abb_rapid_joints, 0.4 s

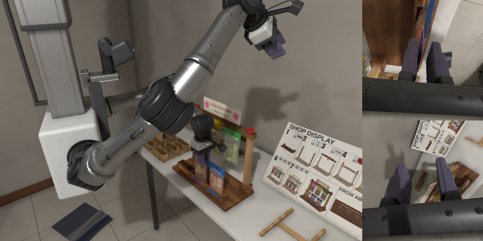R joints 140 34 -101 56 -82 86 65, 611 -330 659, 71 0 -71, -49 -72 -49, 38. L joints 101 2 -102 87 100 -80 10, 486 -94 165, 2 0 -100, -96 -30 -3, 16. Torso joints 188. Camera 120 -941 801, 27 86 -44, 94 -32 -4
T_ROB_R: MoveAbsJ [140.1,34.2,-100.6,56.2,-82.2,86.1,65.0], vmax, fine, tool0;
T_ROB_R: g_MoveTo 37.6;
T_ROB_L: MoveAbsJ [101.0,2.5,-101.8,87.3,100.2,-79.5,10.1], vmax, fine, tool0;
T_ROB_L: g_MoveTo 16.1;
Set_torso [187.9];

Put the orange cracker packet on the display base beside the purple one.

T_ROB_R: MoveAbsJ [140.1,34.2,-100.6,56.3,-82.2,86.1,65.0], vmax, fine, tool0;
T_ROB_L: MoveAbsJ [107.8,7.9,-99.1,95.5,106.3,-85.6,12.6], vmax, fine, tool0;
